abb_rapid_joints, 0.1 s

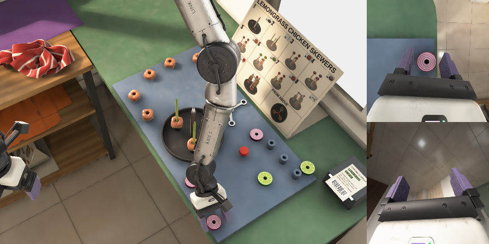R joints 75 5 -89 63 -103 83 -122, 598 19 396, 0 0 -100, 0 100 0, 94. L joints 36 37 -98 46 -6 -28 -53, 487 474 40, 56 32 -77, 50 -87 0, 59. Torso joints 634. Base. Camera 917 436 1219, -54 -7 -84, -13 99 0
T_ROB_R: MoveAbsJ [75.1,5.5,-89.1,63.2,-103.0,82.9,-121.6], vmax, fine, tool0;
T_ROB_R: g_MoveTo 94.0;
T_ROB_L: MoveAbsJ [36.1,37.1,-98.3,45.8,-5.5,-27.8,-53.5], vmax, fine, tool0;
T_ROB_L: g_MoveTo 58.9;
Set_torso [634.4];
Set_base [0.0,0.0,0.0];

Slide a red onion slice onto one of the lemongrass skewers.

T_ROB_L: MoveAbsJ [35.6,36.2,-98.0,44.0,-6.2,-27.0,-52.9], vmax, fine, tool0;
